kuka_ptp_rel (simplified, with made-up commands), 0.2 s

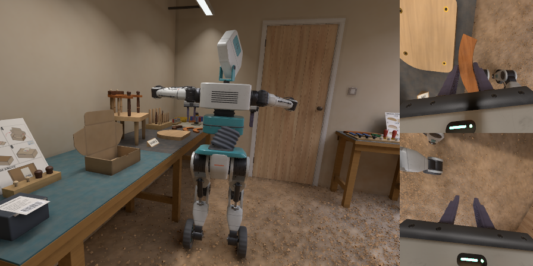R joints 77 53 -70 119 88 -102 -25, 392 -217 162, 0 1 -100, 100 0 0, 40. L joints 90 72 -82 129 92 -94 66, 358 295 173, 5 1 -100, 17 -98 0, 39. Torso joints 313. Base. Camera -1433 -66 434, 97 15 -20, 16 -99 5

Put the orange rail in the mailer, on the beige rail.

L: GRIP(0.0)
SET_base({forward -63.1, left 0.2, turn_left 0.93})
